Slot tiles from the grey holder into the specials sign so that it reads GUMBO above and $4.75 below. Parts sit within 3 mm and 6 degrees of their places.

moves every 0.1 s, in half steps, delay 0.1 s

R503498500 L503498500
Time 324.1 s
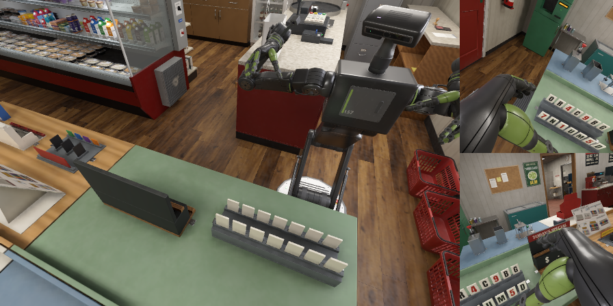C545 R534588433510558419410471468096t515488623i521606624m504606625r487607622l472604602e526631511 L639591370418555485476489596096t515512623i521394624m504394625r487393622l472396602e735592372

Rm500498500
Ri498500500m500481499r500489501l500498501
Ri496500500m500456485r500458494l502476507
Ri495500500m502445462r502437467l506446496
Rm502459456r503449447l507439468
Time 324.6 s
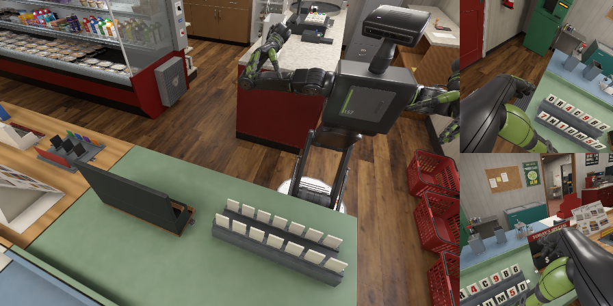C545 R534588433510558419410471468080t515488623i517606624m504561609r488562613l474577609e526631511 L639591370418555485476489596096t515512623i521394624m504394625r487393622l472396602e735592372

Ri498500500m502482469r502477457l505461455
Rl501489465
Rm500499494r500500496l500500486
Rt500501500i500499500m500500495r500501495l500501493
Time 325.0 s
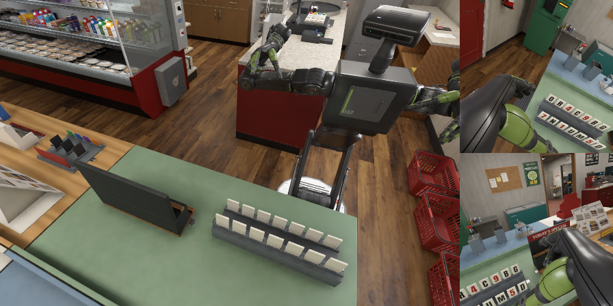C545 R534588433509558419410471468072t515488623i516605624m506543578r490539571l478538563e526631511 L639591370418555485476489596096t515512623i521394624m504394625r487393622l472396602e735592372

R503496500t500512501i500489501 L507492498
R503492500t500514501i500488501 L517478494
R503488500t500515501i500485501 L531456490
R503488500t500513500i500486500 L540438488
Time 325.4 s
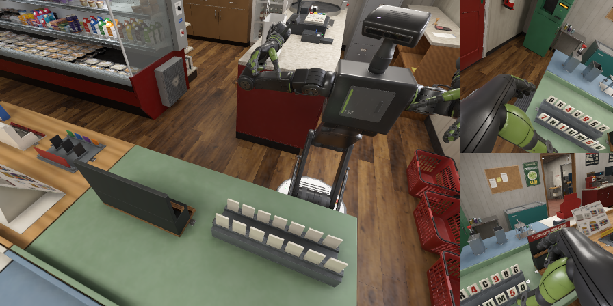C545 R533587433510558419410471468051t515502624i516592625m506543574r490540566l478539559e525630510 L642586369418555485476489596096t515512623i521394624m504394625r487393622l472396602e737592373

R503488500t500513500i500487500 L546430485
R503490500t500513500i500488500 L546430485
R501490499t500512500i500488500 L539440487
R501490499t500510500i500488500 L528456490
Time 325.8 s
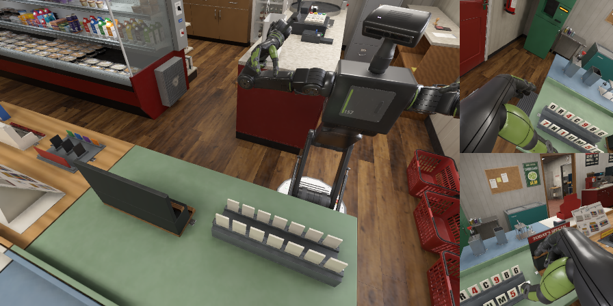C545 R534585433510558419410471468027t515517624i516575625m506543574r490540566l478539559e525628509 L651572366418555486476489596096t515512623i521394624m504394625r487393622l472396602e741589377

R501492499t500509500i500493500 L517474494
Rt500507500i500495500
Rt500503500i499497500
hold
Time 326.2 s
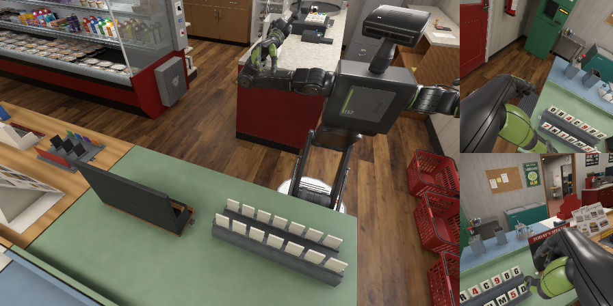C545 R533584432509558419410471468014t515526625i515567625m506543574r490540566l478539559e524627509 L653569365418555485476489596096t515512623i521394624m504394625r487393622l472396602e741589377

Rt500506498i500492498m500500499r500500499l501501499
R503498500t500501500i500499500m500500501r501500500l501500500
Rm500500501r501500500
R504496498r500500501l500500501 L504498498
Rr499500500
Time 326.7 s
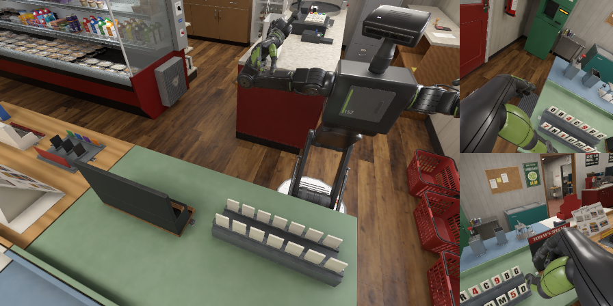C545 R534584432509558419410471468012t515528624i515565625m506543574r491540566l479539559e524627509 L653569365418555485476489596096t515512623i521394624m504394625r487393622l472396602e741589377

hold
R501498501
hold
B500499501
B499494504
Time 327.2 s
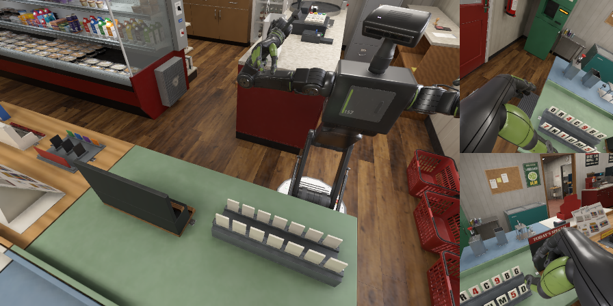C545 R534584432509558419410471468012t515527624i515566625m506543574r490540566l479539560e524627509 L653569365418555485476489596096t515512623i521394624m504394625r487393622l472396602e741589377

B498485509
B498475516
B497466522
B496458528
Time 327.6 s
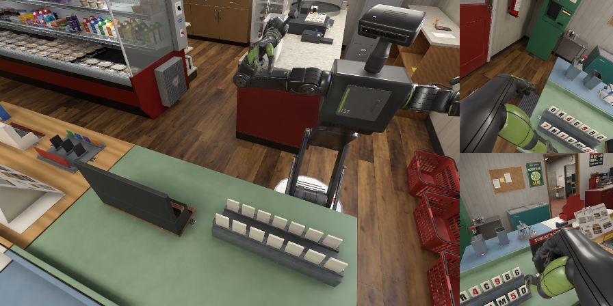C545 R527583431513559420411471464012t515527624i515566625m506543574r490540566l479539560e513627507 L650569369418555482472489595096t515512623i521394624m504394625r487393622l472396602e736589386

L492498503 B495451532
B495446535
B495443537
B496441538
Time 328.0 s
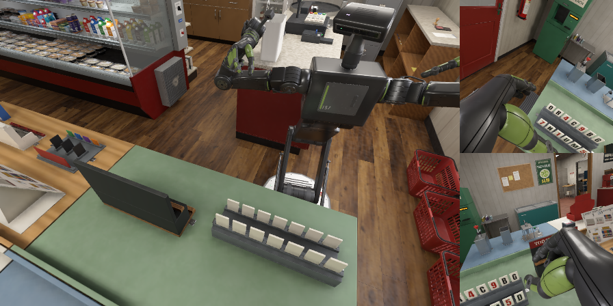C545 R510584428521558422415471455012t515527624i515566625m506543574r490540566l479539560e489627502 L638569380421555473462489592096t515512623i521394624m504394625r487393622l472396602e723589405

B496441538
B495443537
B495447535
B496451532
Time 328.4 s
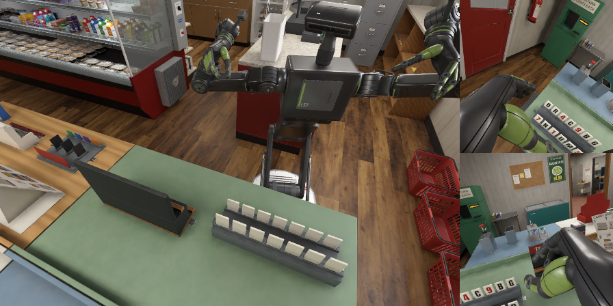C545 R491584422530558425421471446012t515527624i515566625m506543574r490540566l479539560e462627493 L624569389424555464451490587096t515512623i521394624m504394625r487393622l472396602e706589423

B496458527
B497467522
B498476516
B498485510
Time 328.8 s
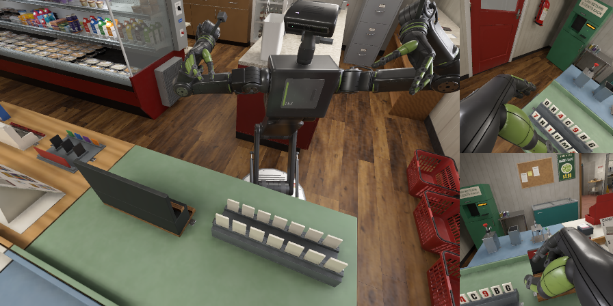C545 R480584417536558427425471441012t515527624i515566625m506543574r490540566l479539560e447626486 L615569393427555459445490583096t515512623i521394624m504394625r487393622l472396602e696589434

hold
hold
hold
hold
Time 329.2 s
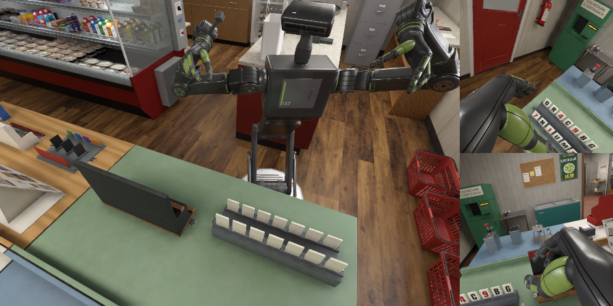C545 R481583417536559427426471440012t515527624i515566625m506543574r490540566l479539560e445627485 L616569394427555459445489583096t515512623i521394624m504394625r487393622l472396602e695589435

hold
hold
hold
hold
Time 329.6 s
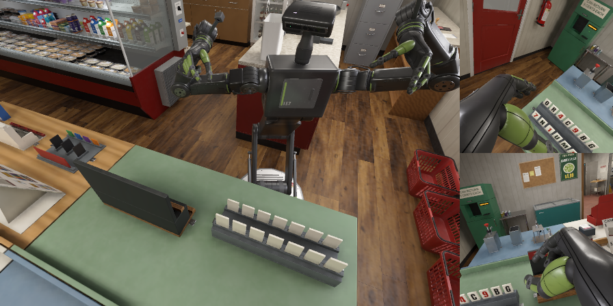C545 R480584417536558427425471440012t515527624i515566625m506543574r490540566l479539560e446627485 L615569393427555459445489583096t515512623i521394624m504394625r487393622l472396602e694589434

hold
hold
R502498499
R501500497
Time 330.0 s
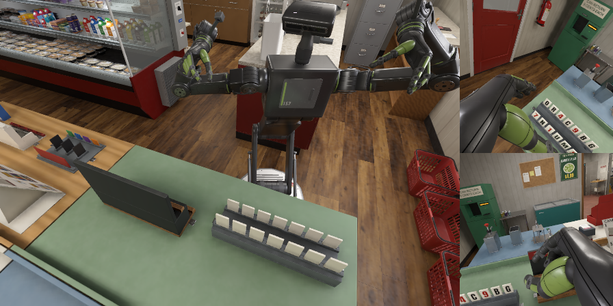C545 R480584417536558427425471440012t515527624i515566625m506543574r490540566l479539560e446627486 L615569393427555459445489583096t515512623i521394624m504394625r487393622l472396602e694589434

R500500496501498502500
R501500493
R501500488499498503500
R501502486500498504500e499504494
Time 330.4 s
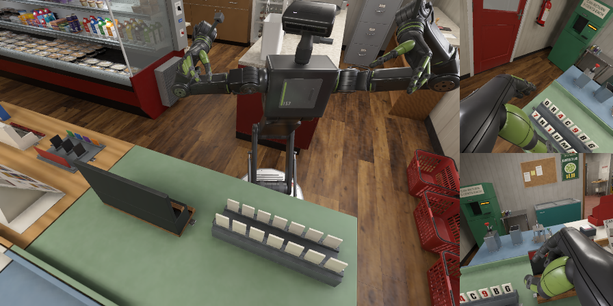C545 R480584415536559428427470439012t515527624i515566625m506543574r490540566l479539560e446627486 L615569393427555459445489583096t515512623i521394624m504394625r487393622l472396602e694589434

R500504484500496504500e501506488
R499504482501496506500e500504491
R499504478501496506500e499504494
R500506475501494506500e501502493
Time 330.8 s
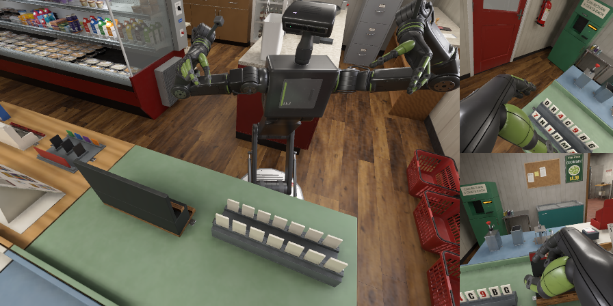C545 R479586411536561429430468436012t515527624i515566625m506543574r490540566l479539560e446628484 L615569393427555459445489583096t515512623i521394624m504394625r487393622l472396602e694589434

R499508473502494508500e500504491
R500510470502494508500e501504488
R501510468501494511500e500506487
R500512466501492511500e501506488
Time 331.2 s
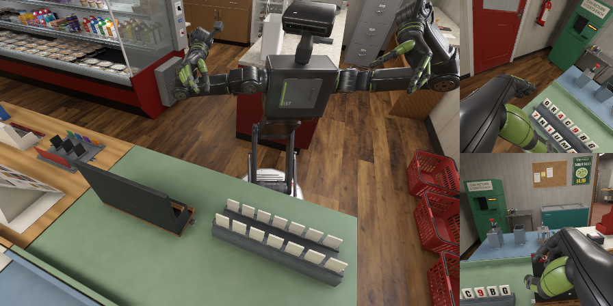C545 R479588404535565432435464433012t515527624i515566625m506543574r490540566l479539560e446629481 L615569393427555459445489583096t515512623i521394624m504394625r487393622l472396602e694589434

R502516465502492512500e501506488
R502518462500492513500e501508486
R503518460500492513500e501504486
R503520460501492515500e501502486
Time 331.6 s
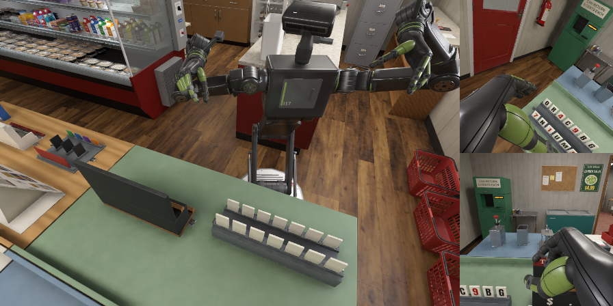C545 R479592396533569435444460428012t515527624i515566625m506543574r490540566l479539560e446630478 L615569393427555459445489583096t515512623i521394624m504394625r487393622l472396602e694589434

R504522457502492517500e500504484
R506526456502490517500e500508484
R508528455501490520500e500506484
R509532454501490522500e500508484
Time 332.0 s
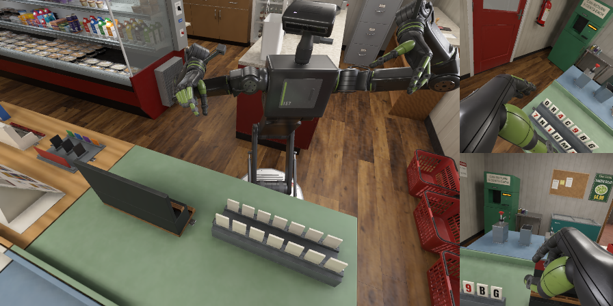C545 R480599386528574439455454423012t515527624i515566625m506543574r490540566l479539560e446631475 L615569393427555459445489583096t515512623i521394624m504394625r487393622l472396602e694589434

R512532455501488522500e503502480
R512534455502488521500e501504481
R512538455501488522500e502504483
R513540457501490522500e503506480
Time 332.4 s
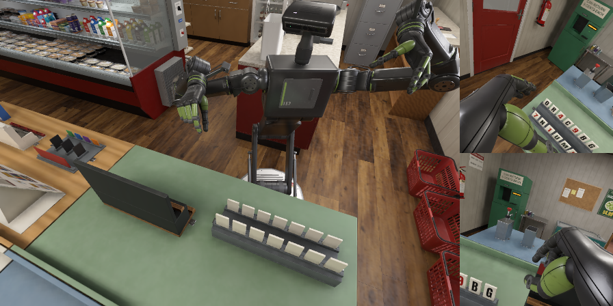C545 R482607375520579442471449419012t515527624i515566625m506543574r490540566l479539560e446631471 L615569393427555459445489583096t515512623i521394624m504394625r487393622l472396602e694589434

R514538458503490519500e502504478
R516538462503492514500e504504478
R517536464503494510500e506506474
R520534465505496504500e505506472
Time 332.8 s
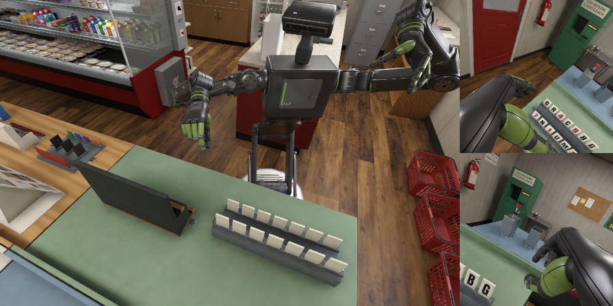C545 R485616366515583445483448416012t515527624i515566625m506543574r490540566l479539560e447632466 L615569393427555459445489583096t515512623i521394624m504394625r487393622l472396602e694589434

R522530465506500499500e508504464
R526526468507502496500e509502461
R529520469506502494500e508496464
R530518470506502494500e507492467
